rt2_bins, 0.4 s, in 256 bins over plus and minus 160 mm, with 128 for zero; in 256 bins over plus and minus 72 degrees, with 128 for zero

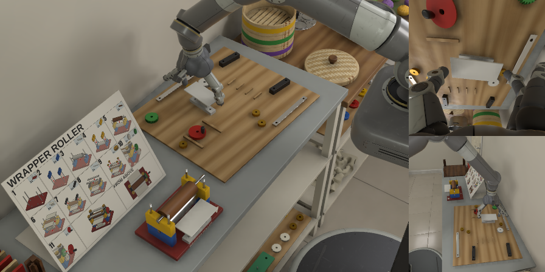R 690 -36 84, -4 -17 -99, 98 -21 0, 126, tips 0 -76 176, 30 123 158, 0 73 179, -30 120 161. Base. Camera -48 1265 1397, 34 -61 -71, -88 -47 -2

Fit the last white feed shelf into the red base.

0 128 128 120 128 128 128 40 128 127 127 128 129 126 128 130 128 128 128 128 128 128 128
